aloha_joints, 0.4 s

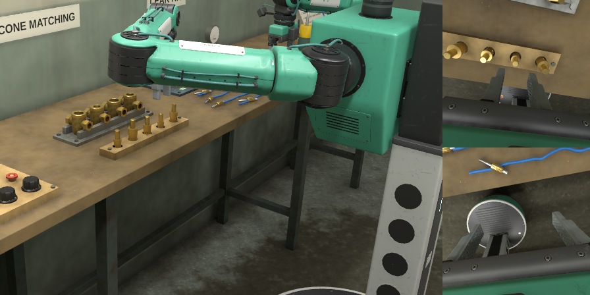R joints 95 64 -83 131 -81 97 -112, 424 -267 147, 0 0 -100, 0 -100 0, 110. L joints 95 40 -90 105 95 -92 65, 563 166 118, -1 0 -100, 0 -100 0, 36. Torso joints 576. Base. Camera -413 1454 659, 47 -79 -40, -84 -54 6
[1.658, 0.704, -1.572, 1.841, 1.651, -1.608, 1.140, 0.33, 1.660, 1.111, -1.446, 2.285, -1.407, 1.698, -1.955, 1.00, 0.576, 0.000, 0.000, 0.000]

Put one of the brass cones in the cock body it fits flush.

[1.624, 0.712, -1.610, 1.850, 1.609, -1.558, 1.139, 0.33, 1.659, 1.112, -1.447, 2.286, -1.409, 1.696, -1.955, 1.00, 0.577, 0.000, 0.000, 0.000]
